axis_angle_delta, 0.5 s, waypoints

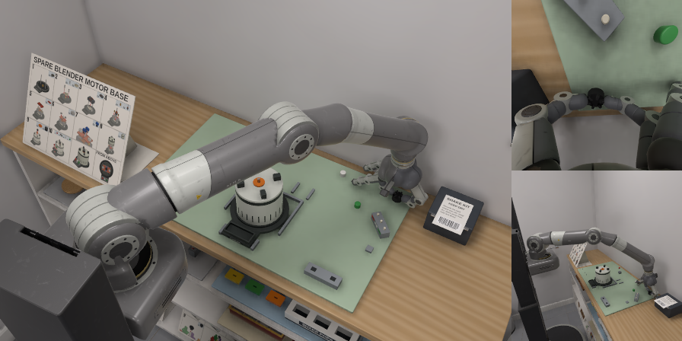R 723 -421 20, 17 -5 -98, 25 97 0, 24, tips 0 -27 157, 30 122 159, 0 21 159, -30 122 159. Base. Camera -338 -505 1197, 61 31 -73, 43 -90 -2

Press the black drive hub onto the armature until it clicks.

rotation: 0.41 0.23 -0.89 0.3; gripper: 0.7; thumb: 0.0 1.7 -0.8; index: 0.0 -1.3 1.0; middle: 0.0 -2.4 -1.3; ring: 0.0 -1.5 1.1
base: 0.0 0.0 0.0
